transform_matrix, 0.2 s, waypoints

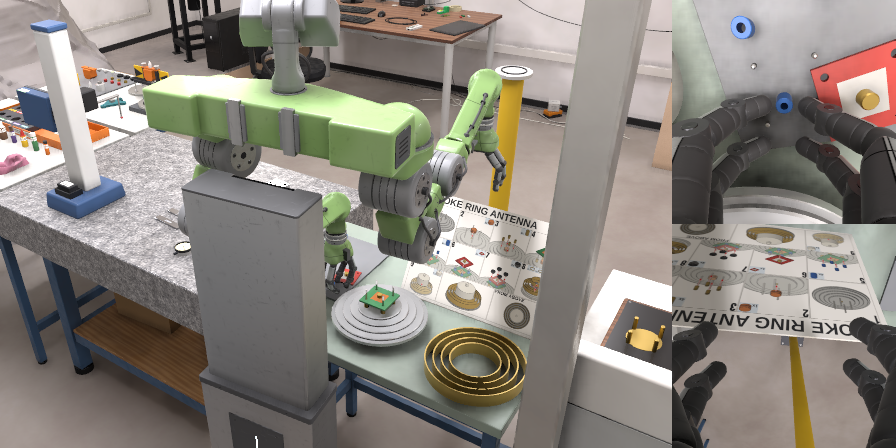R 590 -214 344, 0 0 -100, 0 100 0, 100, tips 18 -58 146, 18 58 147, -18 58 147, -18 -58 147. L 401 108 27, 0 0 -100, 95 -30 0, 19, tips 18 18 146, 18 -17 146, -18 -18 146, -18 18 146. Base. Camera -971 -641 1139, 76 41 -50, 47 -88 -2
right matrix: -1.000 0.000 -0.002 0.590 0.000 1.000 -0.001 -0.214 0.002 -0.001 -1.000 0.344; gripper: 0.100; thumb: 0.018 -0.058 0.146; index: 0.018 0.058 0.147; middle: -0.018 0.058 0.147; ring: -0.018 -0.058 0.147
left matrix: 0.305 0.952 -0.003 0.401 0.952 -0.305 -0.002 0.108 -0.002 -0.003 -1.000 0.027; gripper: 0.019; thumb: 0.018 0.018 0.146; index: 0.018 -0.017 0.146; middle: -0.018 -0.018 0.146; ring: -0.018 0.018 0.146
base: 0.000 0.000 0.000

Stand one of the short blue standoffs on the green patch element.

right matrix: -1.000 0.000 -0.001 0.590 0.000 1.000 -0.001 -0.214 0.001 -0.001 -1.000 0.344; thumb: 0.018 -0.058 0.147
left matrix: 0.305 0.952 -0.001 0.401 0.952 -0.305 -0.002 0.108 -0.002 -0.001 -1.000 0.024; thumb: 0.018 0.017 0.146; middle: -0.018 -0.017 0.146
